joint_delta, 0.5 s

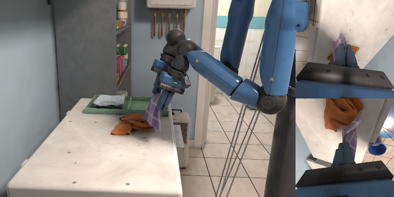R joints -30 2 124 -1 -105 -75, 434 -18 183, 31 15 -94, -92 -22 -34, 5. L joints -26 -7 128 -8 -101 -54, 411 86 155, 35 -2 -94, 92 21 34, 7. Torso joints 787. Base. Camera 424 1150 502, 4 -96 -29, -100 -5 2

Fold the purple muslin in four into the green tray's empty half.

R559426580496495506502 L409523479495498520499 B500500500
